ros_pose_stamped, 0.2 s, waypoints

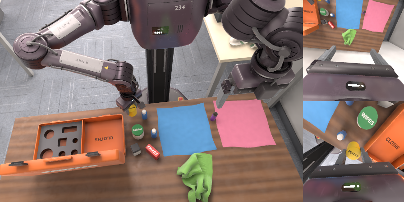R 305 -189 92, 0 0 -100, 64 -77 0, 43. L 537 117 493, 0 0 -100, 0 100 0, 110. Base. Camera 770 -135 939, -50 5 -86, 12 99 -2
right_pose: {position: {x: 0.3050, y: -0.1891, z: 0.0919}, orientation: {x: 0.940, y: 0.341, z: 0.002, w: 0.001}}
right_gripper: {position: 0.0433}
left_pose: {position: {x: 0.5368, y: 0.1168, z: 0.4927}, orientation: {x: 0.000, y: -1.000, z: -0.001, w: 0.000}}
left_gripper: {position: 0.1100}
base: {forward: 0.0000, left: 0.0000, turn_left: 0.000}

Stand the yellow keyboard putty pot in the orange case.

right_pose: {position: {x: 0.3063, y: -0.2037, z: 0.1118}, orientation: {x: 0.945, y: 0.328, z: 0.002, w: 0.000}}
right_gripper: {position: 0.0407}
left_pose: {position: {x: 0.5370, y: 0.1172, z: 0.4926}, orientation: {x: 0.000, y: -1.000, z: -0.001, w: 0.000}}
